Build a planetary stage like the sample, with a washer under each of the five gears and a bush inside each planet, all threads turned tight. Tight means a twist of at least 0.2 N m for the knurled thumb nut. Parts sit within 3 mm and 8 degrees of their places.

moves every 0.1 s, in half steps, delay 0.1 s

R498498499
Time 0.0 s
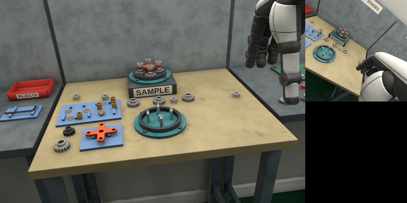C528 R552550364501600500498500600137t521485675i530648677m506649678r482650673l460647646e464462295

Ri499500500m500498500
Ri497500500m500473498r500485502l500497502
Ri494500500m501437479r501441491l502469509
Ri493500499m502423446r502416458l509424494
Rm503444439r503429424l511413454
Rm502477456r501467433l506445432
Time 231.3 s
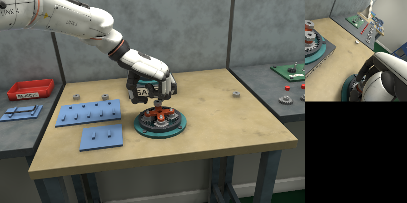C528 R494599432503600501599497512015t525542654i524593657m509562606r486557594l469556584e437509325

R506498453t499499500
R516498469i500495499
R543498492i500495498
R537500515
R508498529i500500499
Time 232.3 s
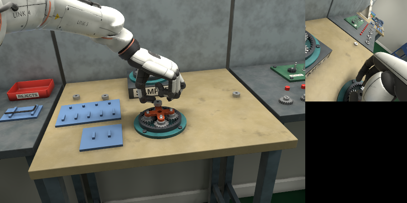C528 R500599433502600500599498512016t525540655i524593657m509562606r486557594l469556584e439511327

R493496467
R512498459t499499500i500499499
R506498453t499499500
R519498470i500495498
R543498492i500495498
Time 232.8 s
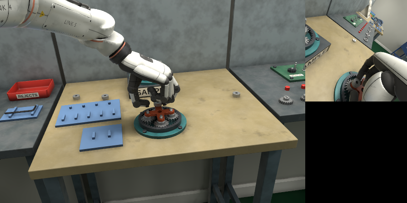C528 R496599426503600501599497512017t525541654i524597658m509562606r486557594l469556584e437507320

R535498515
R508498529i500500501
R500496537i500500501
R509498541t504505499
R486500525
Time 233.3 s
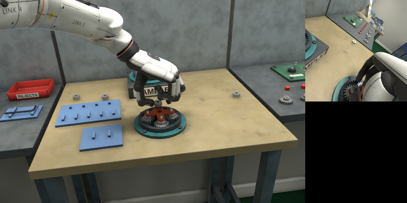C528 R501599431502600501599497512021t523536656i524593657m509562606r486557594l469556584e440511327

R449500502t502507499
R455498479t500502500
R493496467t499499500
R510498460i500500499
R505498457
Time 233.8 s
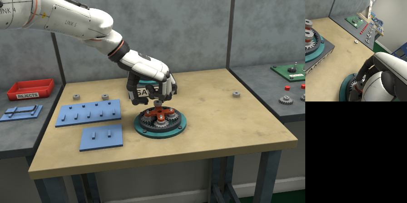C528 R495599430503600501599497512015t525542655i525595658m509562606r486557594l469556584e437508324

R515498473i500496498
R538496494
R533498514
R509500525
R501498535i500500501
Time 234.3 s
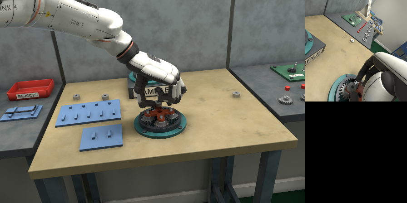C528 R501599426502600501599498512018t523538655i524593656m509562606r486557594l469556584e439508321

R505498540t503504500
R484500525t504506499
R451500503
R457498481t501501499i500500499
R495496466t499499500
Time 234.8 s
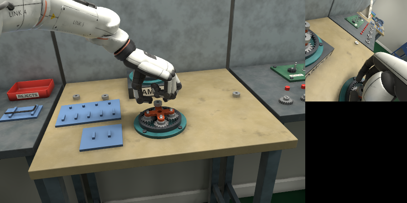C528 R495599432503600501599497512015t525542654i524593657m509562606r486557594l469556584e437509325

R512500459
R508498452
R517498470i500496499
R538498494i500496499
R532500512
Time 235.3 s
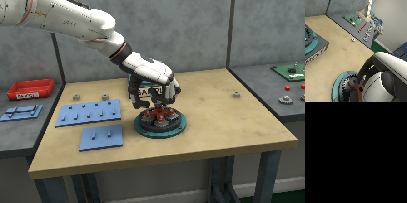C528 R499599425503600501599497512016t524540654i524593656m509562606r486557594l469556584e438507320

R509498525
R499496535i500500501
R505498540t504504499
R485498527t505506499
R451500503t503506499
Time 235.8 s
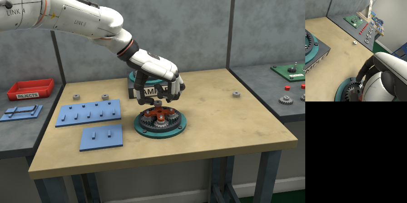C528 R501599432503600501599497512020t523537655i524593657m509562606r486557594l469556584e440510326

R457498481t501501500i500500499
R495496466t499499500
R512498459
R506496455
R517496472i500496499
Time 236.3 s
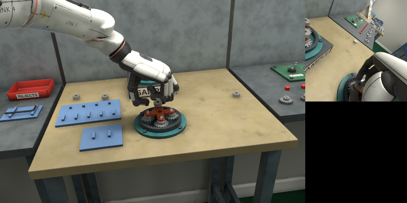C528 R496599428503600501599497512017t525541654i524596657m509562606r486557594l469556584e437508322

R538496494i500495499
R532500512i500498499
R509500525i500499500
R501498535i500501500
R507498540t504504500
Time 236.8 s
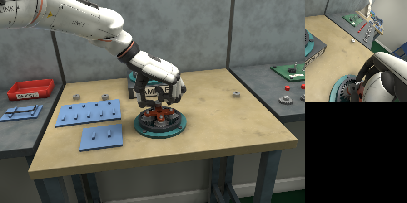C528 R501599427502600501599498512019t521537655i524592656m509562606r486557594l469556584e439508323

R499500513501488496500t504506499
R484504473502474493500t502506499
R482500465502468493500t500504499
R493500481501468498500
R499500496502470499500t499501500
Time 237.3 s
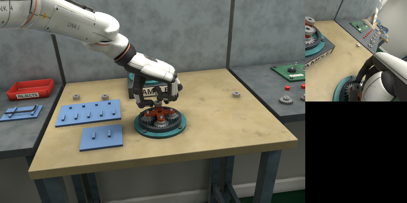C528 R499599428506600502596494527015t526542654i524593656m509562606r486557594l469556584e437506319

R501498498502470499500t499499500
R499496498501480502500
R499496498501492502500t499498500
R499498498
hold
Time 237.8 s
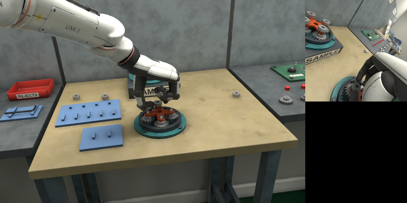C528 R499600428506600503588494546015t525541654i524593656m509562606r486557594l469556584e438504314

Rt500502500i500499500
Rt500505500i501495500
hold
Rt500499500i501495500
Ri500495500
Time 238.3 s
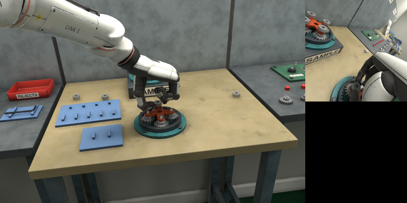C528 R499600428506600503588494546011t525543655i525589656m509562606r486557594l469556584e438504314

Rt500500499i500498499
Rt501511496i502490495m500500497r500500497l501500498
Rt502521491i503482489m500499495r500500496l501501496
Rt502525489i504477487r500500496
R499496498500508500500i504478488m500500495r500500496l501501496
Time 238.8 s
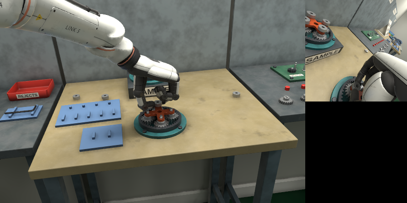C528 R499600428505600503588494546007t525545653i525586655m509561602r486557591l470556581e438504314

R499496498500518500500t503524490i504477488m500500495r500500496l501501497
R499496498500522500500t503524489i496479488r500500496l501501497
R501496498500522500500t507523489m500500496r500501496l500501497
R502498491500524500500m500500496r500501496l500501497
R500498494500524500500
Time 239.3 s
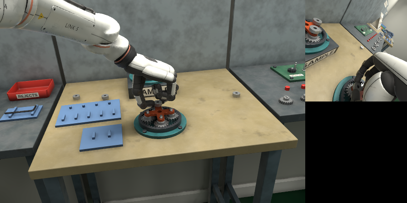C528 R498600429506600502596494529005t522546654i529584656m509561594r486558585l470558576e437506318

R501498496500524500500m500501496r500501496l500501497
R502498493500526500500
R502498493500526500500
R500498494500526500500t507524489m500502498r499502498l500500499
R500498494500524500500
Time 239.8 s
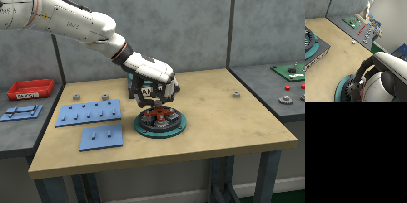C528 R498600429506600501600493507006t522547654i529584656m509563590r486559580l469559573e437509324

R500498494500524500500
R502498493498520501500
R502498493500514500500t508524488r500501499
R500498494500510500500
R500498492500510500500
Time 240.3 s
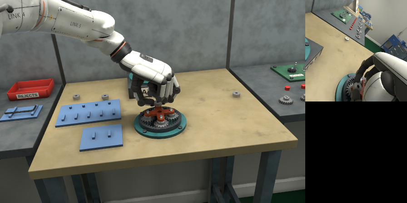C528 R498600429507600500600493493006t522547654i529584656m509564589r486561579l469559572e438512329

R500498494500510500500
R500498492500510500500
R500498492500510500500t509524488
R500498492500512500500
R500498492500512500500
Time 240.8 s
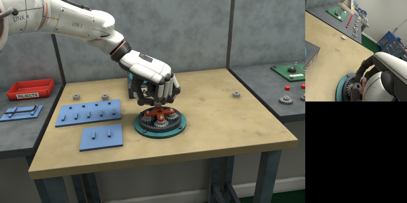C528 R498600429507600499599493486006t523547654i529584656m509564589r486561579l469559572e438513331

R500498494501510502500
R500498494502510501500
R499498498500500500500
hold
Rt506522489
